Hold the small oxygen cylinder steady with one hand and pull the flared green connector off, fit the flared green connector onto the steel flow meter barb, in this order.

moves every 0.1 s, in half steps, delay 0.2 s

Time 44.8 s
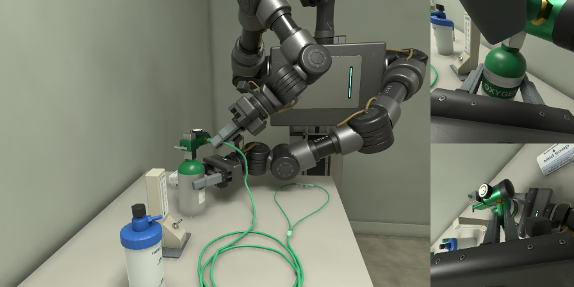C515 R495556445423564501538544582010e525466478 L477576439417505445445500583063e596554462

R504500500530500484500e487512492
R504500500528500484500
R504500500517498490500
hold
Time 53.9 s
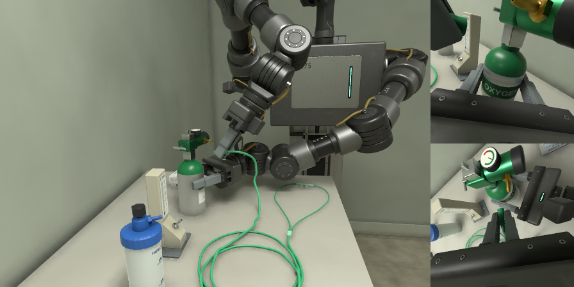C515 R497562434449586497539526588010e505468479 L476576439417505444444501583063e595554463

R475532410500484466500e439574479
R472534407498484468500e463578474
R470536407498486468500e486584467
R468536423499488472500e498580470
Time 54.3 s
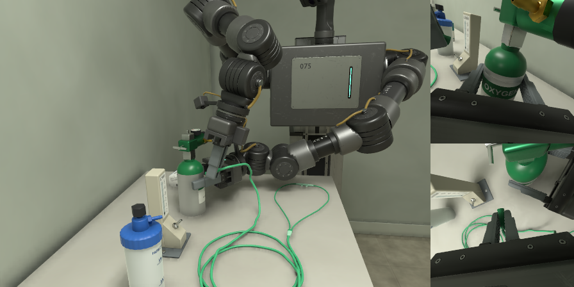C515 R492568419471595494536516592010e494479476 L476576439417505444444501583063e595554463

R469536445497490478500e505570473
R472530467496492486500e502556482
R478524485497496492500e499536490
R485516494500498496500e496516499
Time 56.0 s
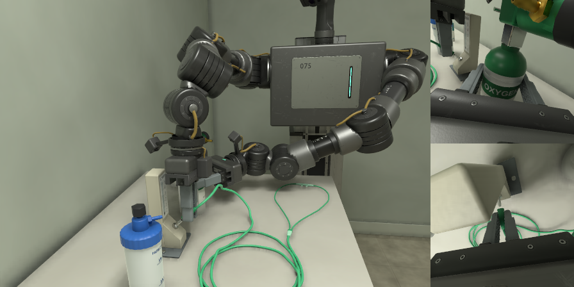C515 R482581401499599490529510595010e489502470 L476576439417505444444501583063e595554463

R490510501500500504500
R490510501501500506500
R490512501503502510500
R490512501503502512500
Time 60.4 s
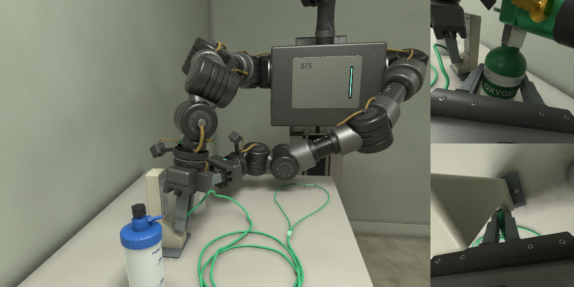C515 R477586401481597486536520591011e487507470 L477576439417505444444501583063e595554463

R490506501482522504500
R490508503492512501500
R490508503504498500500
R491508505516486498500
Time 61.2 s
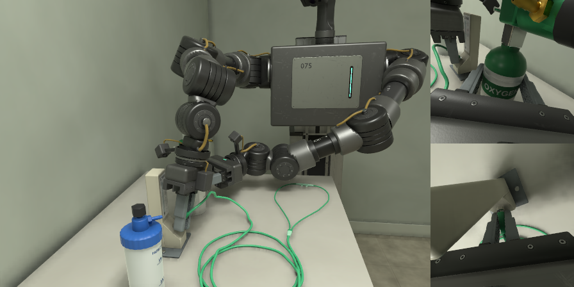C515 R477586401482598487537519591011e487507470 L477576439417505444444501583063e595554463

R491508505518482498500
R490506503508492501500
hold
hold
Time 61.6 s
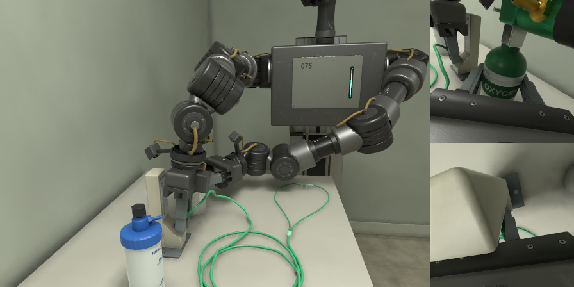C515 R477586401486599497525507596011e499511465 L477576439417505444444501583063e595554463

hold
R494502501
R496498500500500502515
R498498500500500502508
hold
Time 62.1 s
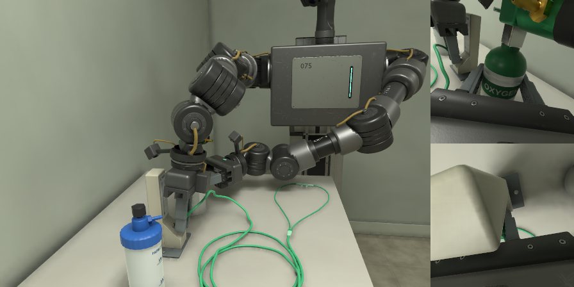C515 R477586401486599497525507597011e501512464 L477576439417505444444501583063e595554463

hold
R500498500e504498501
R504490500502498502500e514494498
R508484499504498503500e522490495
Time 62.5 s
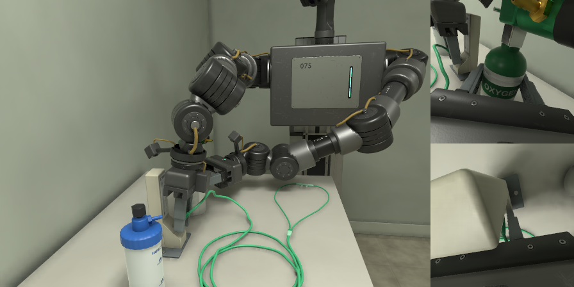C515 R477586402485599497525507597019e501512464 L477576439417505444444501583063e595554463

R508486497
hold
hold
hold
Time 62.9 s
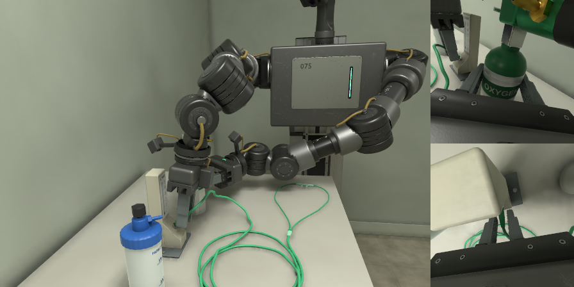C515 R479583401483599499524505597019e505510463 L477576439417505444444501583063e595554463

R500500500500500500481
R500500500
hold
hold
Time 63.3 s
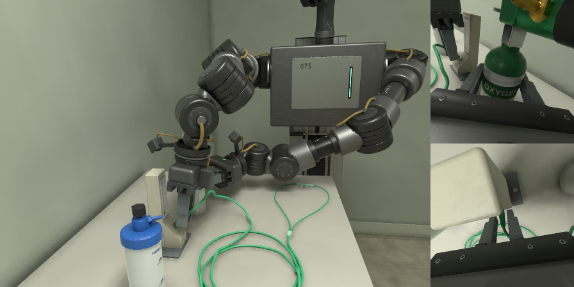C515 R479583401483599499524505597019e505510463 L477576439417505444444501583063e595554463

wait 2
R498502500
R494506499
R492510499
R490512499
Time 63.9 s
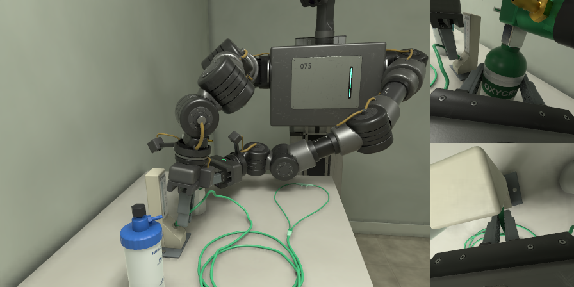C515 R479583401484599499524505597010e505510463 L477576439417505444444501583063e595554463

R488516501496506500500
R486516502488514503500e432474522
R488514499480520504500
R490512499478522503500
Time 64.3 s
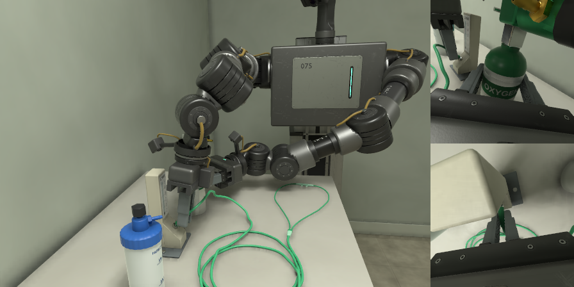C515 R479584401483598497527508596011e503510464 L477576439417505444444501583063e595554463

R490510499478522503500
R490510499478524505500
R490510499478524505500
R490510499478524505500
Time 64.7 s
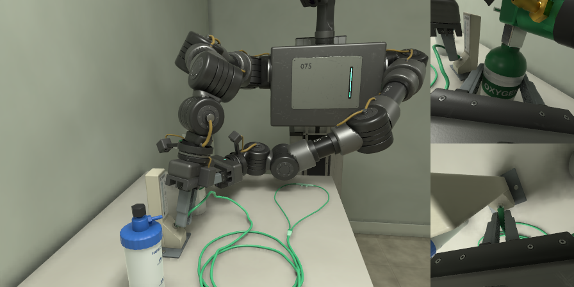C515 R478584401479596484540524588011e487504470 L477576439417505444444501583063e595554463

R490510499482520502500
hold
R490512501504498500500
R490512503516488498500
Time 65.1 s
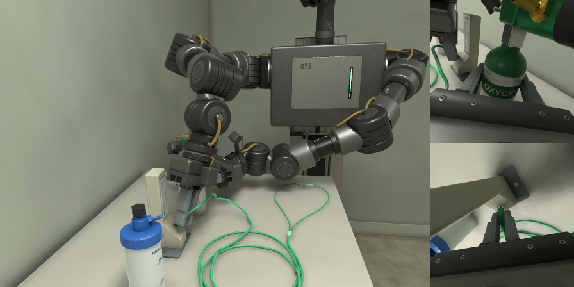C515 R478584401474593473552537577010e479504474 L477576439417505444444501583063e595554463

R490512503522480497500
R490512503524476497500
R490512503524476497500
R488512503524478499500
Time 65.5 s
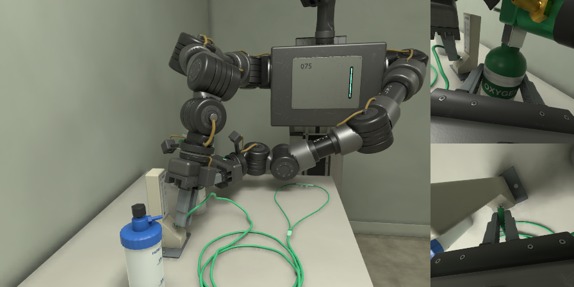C515 R478584401478596481544527586011e482504473 L477576439417505444444501583063e595554463

R488514503524478499500
R489516505524478497500e584540465
R490512503518482498500e573542473
R490510501510490501500e541526487
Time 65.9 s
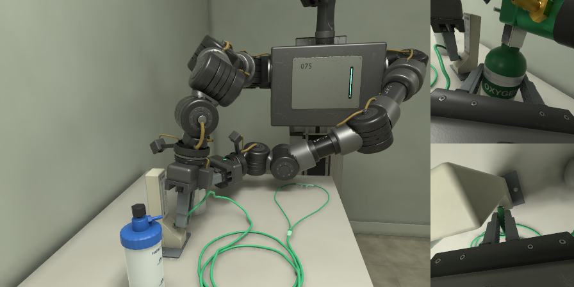C515 R478584401484599496527508596011e500509465 L477576439417505444444501583063e595554463

R488512501500500502500e494500503
R488514501491512505500e446474517
R488512499483520506500
R490510499478522505500
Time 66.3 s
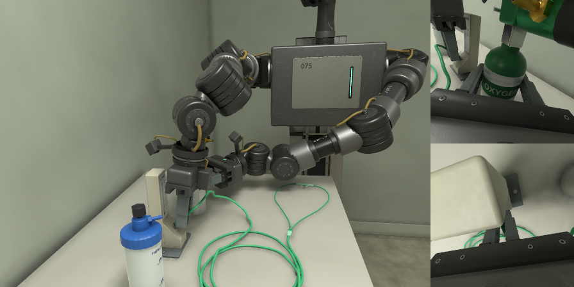C515 R478585401483598497527508596011e500509465 L477576439417505444444501583063e595554463

R490510499476524503500
R490508499476524503500
R490508499478524505500
R490508499478526505500
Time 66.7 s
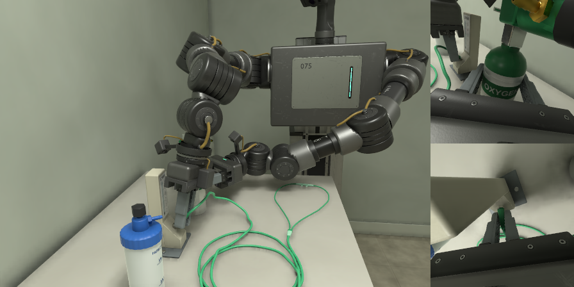C515 R477585401479596483541525588011e485504471 L477576439417505444444501583063e595554463

R492508499480522504500
R492508501488512501500
hold
hold
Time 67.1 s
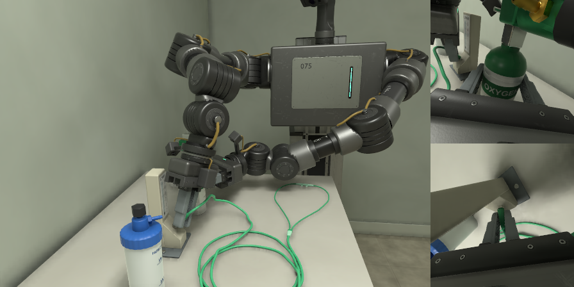C515 R477585401473593474552537577011e479504475 L477576439417505444444501583063e595554463

R496504500
R502500500
R504496500
R508494499
R508492499
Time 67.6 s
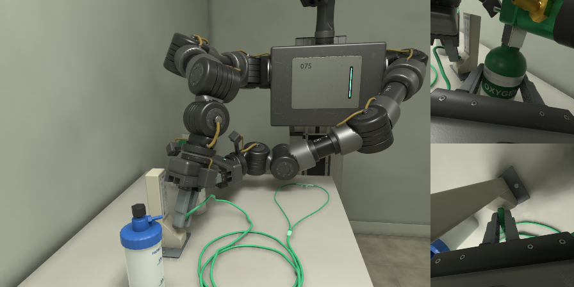C515 R477585401473593474552537577011e479504474 L476576439417505445444501583063e595554463

R508492499500500500500
hold
hold
R502498500
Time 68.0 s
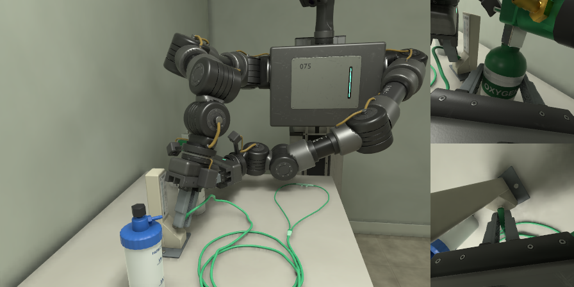C515 R477585401473593474552537577011e479504474 L476576439417505445444501583063e595554462

hold
R502498500500500500500
L500502500
R500500500
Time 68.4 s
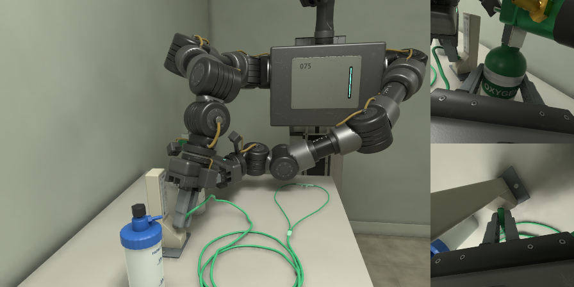C515 R477585401473593474552537577011e479504474 L476576439417505445444501583063e595554463

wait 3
R502500500500500500523 L500500500500500498540
R502498500 L500500500498500498540
R508482503 L500498500498500500540
R517464506 L502498500500500500529
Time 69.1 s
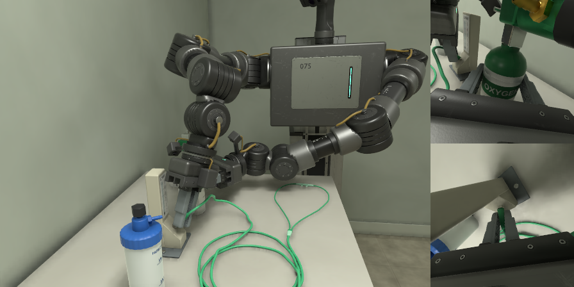C515 R477585401473593475552536577012e480504474 L476576439417505445445501583074e595554463

R522450511
R524442513e506448513 L504498501
R524440513e511446511 L511498509
R524440513500500500500e513446510 L524498517
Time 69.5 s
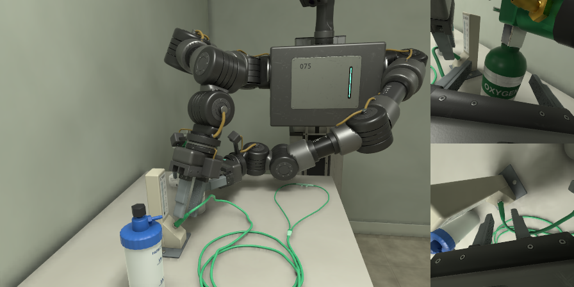C515 R481577402473593474552537577034e480497475 L476576439417505445445501583110e596554462

R524448511e515450510 L542498527
R521454507e517458508 L555496534
R517464506 L559496537
R511474505 L557496537
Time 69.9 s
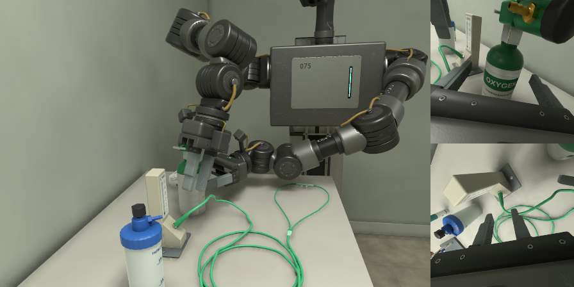C515 R485566404473593474552537577034e482488477 L481576443417505445445501583110e599554460

L544498531
R502496500 L533500522e509506495
L515500510
R500500500 L506500503
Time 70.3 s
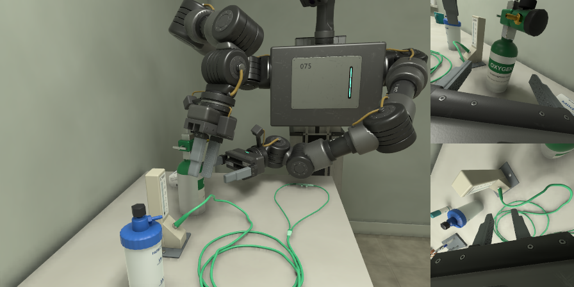C515 R487560405473593474552537577034e484484478 L494575451417505445445502583110e605552454

hold
hold
L498498500
hold
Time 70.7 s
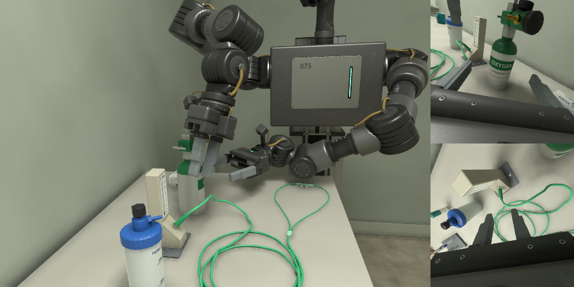C515 R487560405473593474552537577034e484484478 L495575452417505445445501583110e606553454

hold
hold
hold
hold
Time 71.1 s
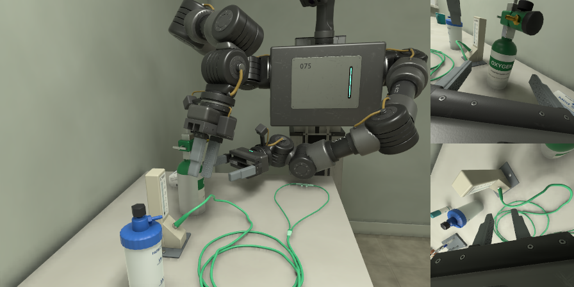C515 R487561405473593474552537577034e484484478 L495575451417505444444501583110e606553455

hold
hold
hold
hold
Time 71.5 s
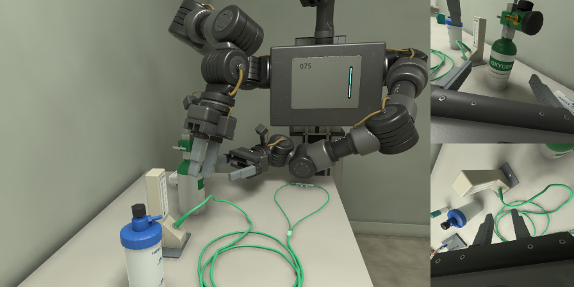C515 R487561405473593474552537577034e484484478 L495575452417505444444501583110e606553455

done
